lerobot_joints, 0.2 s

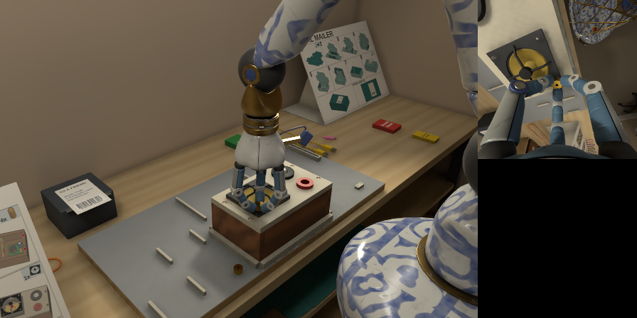R joints -11 19 3 127 -1 34 -115, 404 87 139, -1 0 -100, -64 76 1, 12, tips 0 -15 147, 11 7 147, -12 7 146. Torso joints 593. Base. Camera -30 545 584, 64 -60 -49, -68 -73 0
{"j1.pos": -11.0, "j2.pos": 19.4, "j3.pos": 3.3, "j4.pos": 126.8, "j5.pos": -1.5, "j6.pos": 34.3, "j7.pos": -114.8, "grip.pos": 8, "thumb_x.pos": 0.0, "thumb_y.pos": -14.7, "thumb_z.pos": 146.5, "index_x.pos": 11.3, "index_y.pos": 7.0, "index_z.pos": 146.7, "middle_x.pos": -11.6, "middle_y.pos": 7.5, "middle_z.pos": 146.3, "t1.pos": 592.9, "forward.pos": 0.0, "left.pos": 0.0, "turn_left.pos": 0.0}

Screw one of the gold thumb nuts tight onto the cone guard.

{"j1.pos": -16.4, "j2.pos": 19.2, "j3.pos": -2.4, "j4.pos": 126.9, "j5.pos": 1.3, "j6.pos": 34.1, "j7.pos": -91.0, "grip.pos": 0, "thumb_x.pos": 0.0, "thumb_y.pos": -2.8, "thumb_z.pos": 141.6, "index_x.pos": -1.5, "index_y.pos": -1.6, "index_z.pos": 138.8, "middle_x.pos": -0.1, "middle_y.pos": -1.0, "middle_z.pos": 139.4, "t1.pos": 593.0, "forward.pos": 0.0, "left.pos": -0.1, "turn_left.pos": 0.0}
